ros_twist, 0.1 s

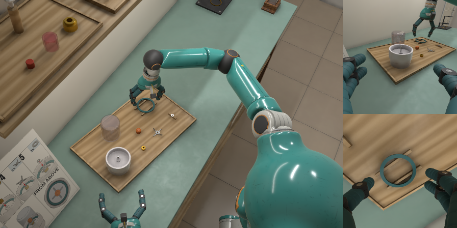R 514 -449 62, 7 -1 -100, 94 34 7, 81, tips 0 -50 146, 12 48 147, -12 48 147. L 549 -7 114, 25 -95 -17, -97 -25 1, 108, tips 0 63 145, 12 -62 147, -12 -62 147. Base. Camera 460 494 1321, -3 -57 -82, -99 -7 9

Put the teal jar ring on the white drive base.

right_twist: {linear: {x: -0.003, y: -0.001, z: -0.017}, angular: {x: 0.05, y: 0.09, z: 0.03}}
right_gripper: {position: 0.082}
right_thumb: {thumb_x: 0.000, thumb_y: 0.000, thumb_z: 0.000}
right_index: {index_x: 0.000, index_y: 0.000, index_z: 0.000}
right_middle: {middle_x: 0.000, middle_y: 0.000, middle_z: 0.000}
left_twist: {linear: {x: 0.000, y: 0.000, z: 0.000}, angular: {x: 0.00, y: 0.00, z: 0.00}}
left_gripper: {position: 0.108}
left_thumb: {thumb_x: 0.000, thumb_y: 0.000, thumb_z: 0.000}
left_index: {index_x: 0.000, index_y: 0.000, index_z: 0.000}
left_middle: {middle_x: 0.000, middle_y: 0.000, middle_z: 0.000}
cmd_vel: {linear: {x: 0.000, y: 0.000}, angular: {z: 0.00}}
